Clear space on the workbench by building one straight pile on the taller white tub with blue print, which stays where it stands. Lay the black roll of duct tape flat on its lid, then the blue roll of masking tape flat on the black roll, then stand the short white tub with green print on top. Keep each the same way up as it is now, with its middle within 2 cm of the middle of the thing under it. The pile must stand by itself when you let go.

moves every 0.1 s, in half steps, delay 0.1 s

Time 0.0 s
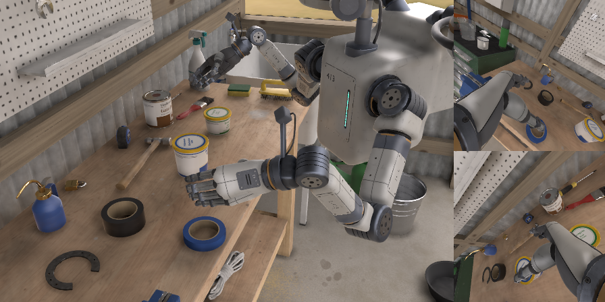C532 R471639598447536424437544565096t515488623i521606624m504606625r487607622l472604602e557662615 L486633444461552576590503544096t515512623i521394624m504394625r487393622l472396602e565660439

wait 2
Ri501500500r500489501l500498501
Ri502500500m501500500r500458494l502476507
Rm502500500r502437467l506446496
Rm502500500r503449447l507439468
Ri501500500r502476456l505461455
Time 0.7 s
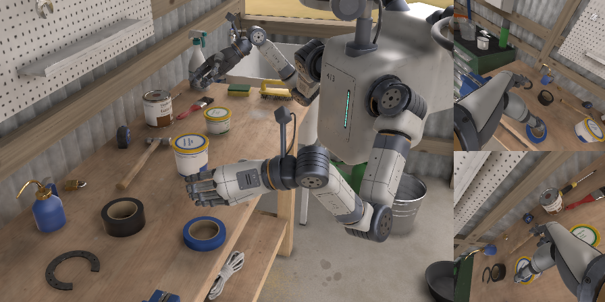C532 R471639598447536424437543565096t515488623i523605624m505606625r488563614l474578609e557662615 L486633444461552576590503544096t515512623i521394624m504394625r487393622l472396602e565660439

Rr501496479l501489465
Rl500501483
Rt500501500i500499500m500499500r500501495
R491506489502500500500t500512501i500485501m500488500l501500497
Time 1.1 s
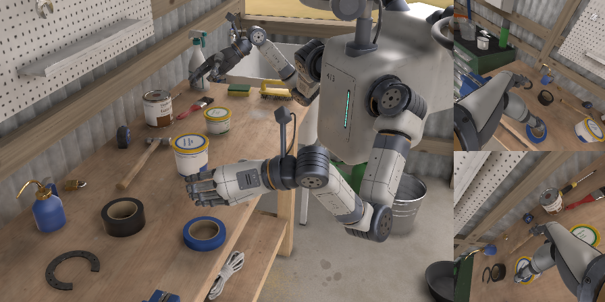C532 R471639598447536424437543565096t515488623i524605624m506606625r490539570l478539563e557662615 L486633444461552576590503544096t515512623i521394624m504394625r487393622l472396602e565660439

R479514469504498500500i500485501
R465522450508496501500t500514501i500487500m500488500
R457530437510494501500t500512500i500489500m500488500
R450534428512494501500t500511500i500495500m500488500
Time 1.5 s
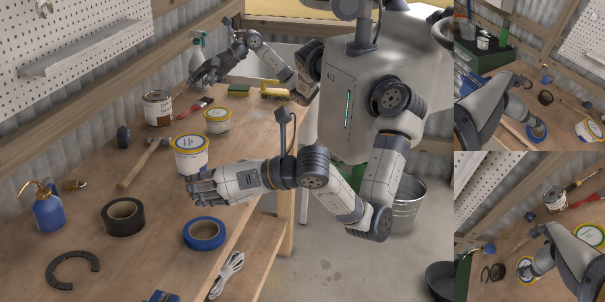C532 R467642592448539424436541565077t515500624i524590625m506594625r490540566l479539560e556662616 L486633444461552576590503544096t515512623i521394624m504394625r487393622l472396602e565660439

R447536421514494502500t500506500i500495500m500495500
R445538417516492502500t500501500i500499500
R445538419518490502500t500511499i500493499m500495499r500500499l500500498
R443538419518490502500t500502500i500499500m500499500r500499500l500500499e426482500
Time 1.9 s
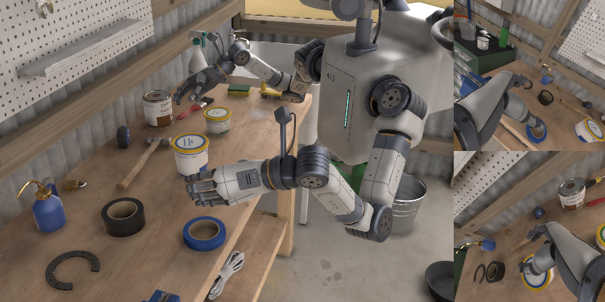C532 R456649575451545425432534565060t515510624i524583625m506585625r490540566l479539560e547660617 L486633444461552576590503544096t515512623i521394624m504394625r487393622l472396602e565660439

R441538419518490502500t501514499i500493500m500492499r500500498l500500498e421482491
R443536419518488502500t500496500i500503500m500501500r500500501l500500501e418484481
R443538417520488502500m500501500e417494466
R443538419520488502500i500504500r500500501e423506449
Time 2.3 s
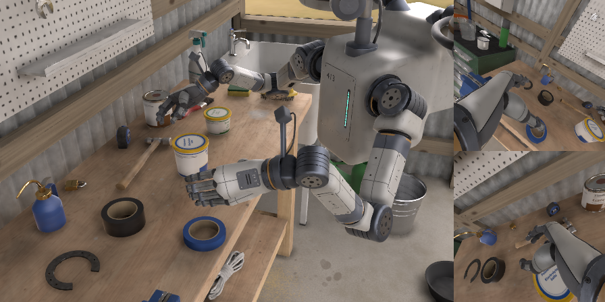C532 R444658557457554428426524562045t516519624i524578625m506580625r490540565l479539558e530656616 L486633444461552576590503544096t515512623i521394624m504394625r487393622l472396602e565660439

R441538419518488502500e431514434
R443536421516488502500e440516427
R445536417518486504500
R443538415518486504500
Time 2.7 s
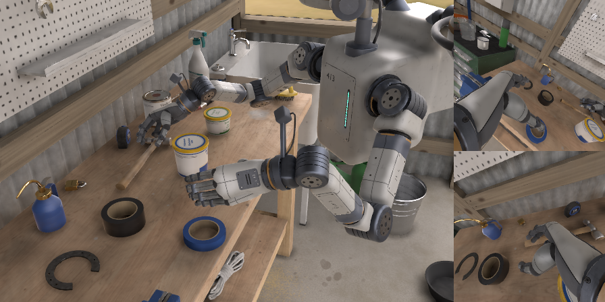C532 R431666540463563432420515558056t515512624i524582625m506583625r490540566l479539560e515658603 L486633444461552576590503544096t515512623i521394624m504394625r487393622l472396602e565660439

R443538415516488502500
R447536421514490502500e452484430
R446534423512490501500e451470436
R453530436510492501500e458468443
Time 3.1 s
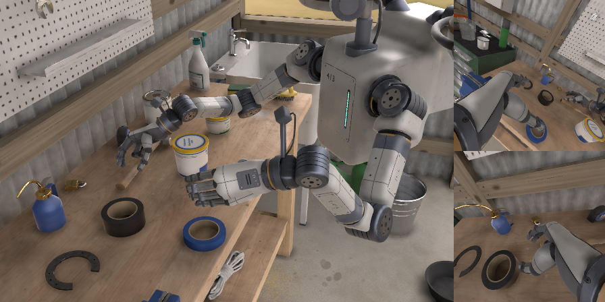C532 R420675522468571437414506551056t515512624i524582625m506583625r490540566l479539560e504658586 L486633444461552576590503544096t515512623i521394624m504394625r487393622l472396602e565660439

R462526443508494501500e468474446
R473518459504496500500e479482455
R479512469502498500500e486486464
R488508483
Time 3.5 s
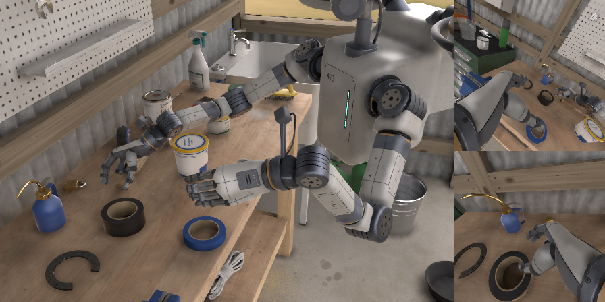C532 R411680510470574440412503547056t515512624i524582625m506583625r490540566l479539560e497652575 L486633444461552576590503544096t515512623i521394624m504394625r487393622l472396602e565660439

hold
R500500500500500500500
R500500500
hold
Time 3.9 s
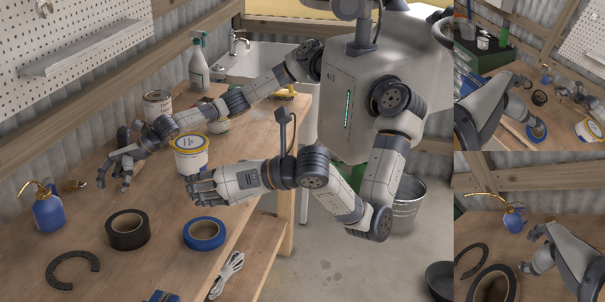C532 R410681507471574440411502546056t515512624i524582625m506583625r490540566l479539560e496651572 L486633444461552576590503544096t515512623i521394624m504394625r487393622l472396602e565660439

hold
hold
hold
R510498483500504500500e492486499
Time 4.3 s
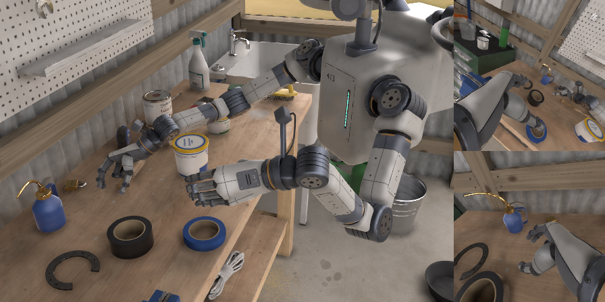C532 R410681507471574440412502547056t515512624i524582625m506583625r490540566l479539560e496651572 L486633444461552576590503544096t515512623i521394624m504394625r487393622l472396602e565660439

R520498462500508500500e483472494
R528498449500512500500e478462483
R530500447500516500500e479462469
R528498451500514500500e486470462
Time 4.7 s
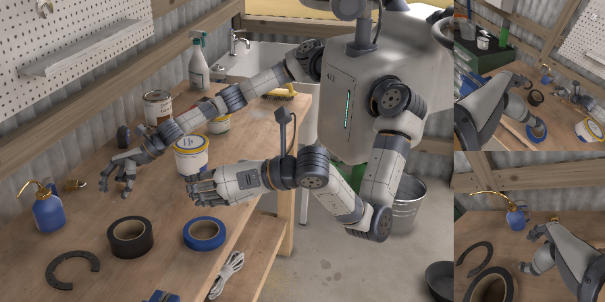C532 R413681501467574442414502551056t515512624i524582625m506583625r490540566l479539560e493646570 L486633444461552576590503544096t515512623i521394624m504394625r487393622l472396602e565660439

R523498458500512500500e492480463
R516500470e495490471
R510500479500504500500e498494482
R505500491
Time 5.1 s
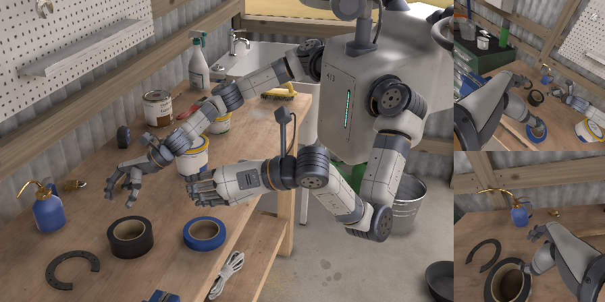C532 R418681492462574445419502559056t515512624i524582625m506583625r490540566l479539560e491641563 L486633444461552576590503544096t515512623i521394624m504394625r487393622l472396602e565660439

R502500496
hold
hold
R496512485t500506500i500495500m500495500
R491524471e503494458
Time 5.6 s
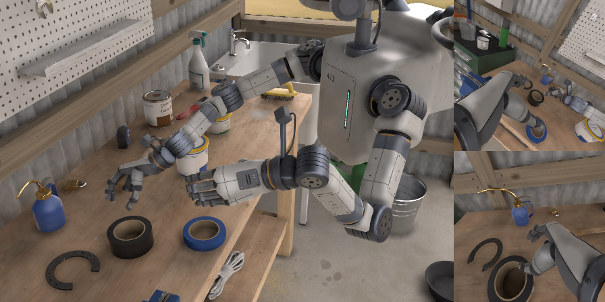C532 R419681490462574445420502559056t515512624i524582625m506583625r490540566l479539560e490641561 L486633444461552576590503544096t515512623i521394624m504394625r487393622l472396602e565660439

R488536462t500506500i500495500e508492447
R488538468t500504500i500495500m500495500e510494445
R492538481t500503500i500495500m500495500e511498457
R495536489t500503500i500495500e510498469
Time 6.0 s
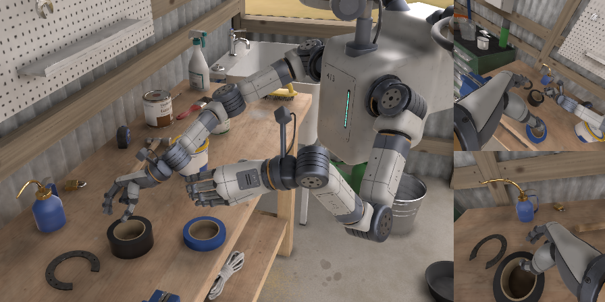C532 R417688484462574445419502559044t515518624i524576625m506577625r490540566l479539560e492640551 L486633444461552576590503544096t515512623i521394624m504394625r487393622l472396602e565660439

R499528494t500503500i500495500m500496500e506500479
R500520498t500503500i500495500m500496500e506502487
R500510500t500504500i500495500m500496500
Ri500495500m500496500
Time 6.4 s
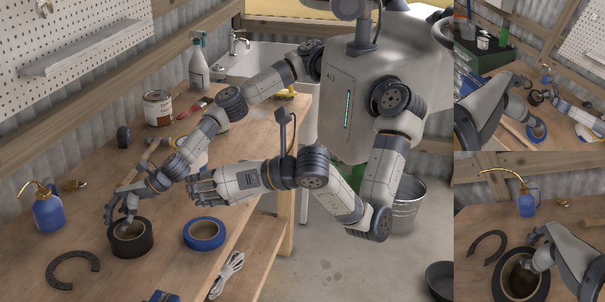C532 R416695482462574445419502559034t515521624i524570625m506571625r490540566l479539560e494640546 L486633444461552576590503544096t515512623i521394624m504394625r487393622l472396602e565660439

Rt500504500i500495500m500496500
Rt500504500i500495500m500496500
Rt500504500i500495500m500496500
Rt500504500i500495500m500496500
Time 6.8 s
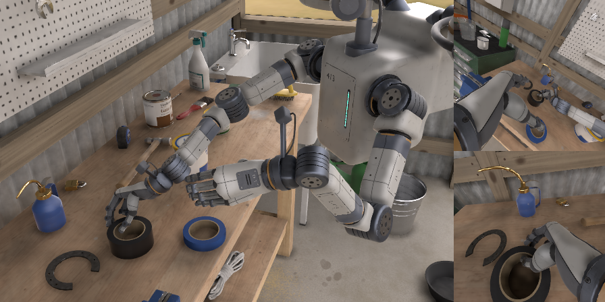C532 R416695482462574445420502559025t515526624i524564625m506566625r490540566l479539560e494640545 L486633444461552576590503544096t515512623i521394624m504394625r487393622l472396602e565660439

Rt500504500i500495500m500496500
Rt500499500i500495500m500496500
Ri500495500m500496500
Ri500499500m500495500
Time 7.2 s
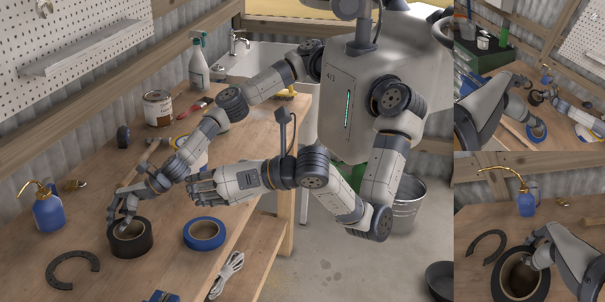C532 R416695482462574445419502559017t515528624i524558626m506562625r490540566l479539560e494640546 L486633444461552576590503544096t515512623i521394624m504394625r487393622l472396602e565660439

Rm500495500
Rm500495500
Rt501516496i499492497m500495497r500500499l500500499
Rt503530489i497485494m500489493r500500497l501500497
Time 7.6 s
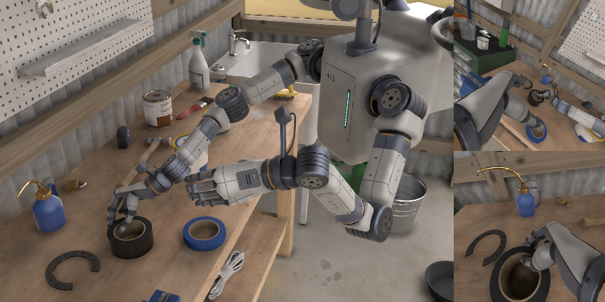C532 R416695482462574445420502559017t515525624i524557626m506557626r490540566l479539560e494640546 L486633444461552576590503544096t515512623i521394624m504394625r487393622l472396602e565660439

Rt504540482i496481491m499484490
R500500500t504538483r500500497
R500498500i496481491m498483490r500500497l501500498
R500484500i497480491l501500498
